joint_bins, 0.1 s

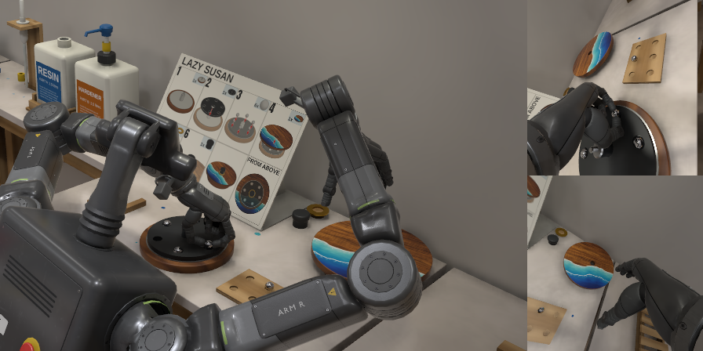R joints 146 39 -74 95 -93 104 -125, 560 -170 245, 0 0 -100, 100 0 0, 96, tips 15 -12 123, 21 106 124, 4 106 125, -13 107 122, -28 104 102. L joints 129 52 -84 132 84 -68 41, 469 92 29, 1 0 -100, -72 69 0, 5, tips 18 -33 106, 18 -60 108, 7 -45 63, -10 -42 56, -22 -42 51. Torso joints 49. Camera -443 -940 890, 64 63 -45, 72 -69 7

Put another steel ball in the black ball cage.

128 128 128 128 128 128 128 255 128 128 128 128 128 128 128 128 128 128 128 128 128 128 128 128 128 128 128 128 128 128 0 128 128 128 128 128 128 128 128 128 128 128 128 128 128 128 128
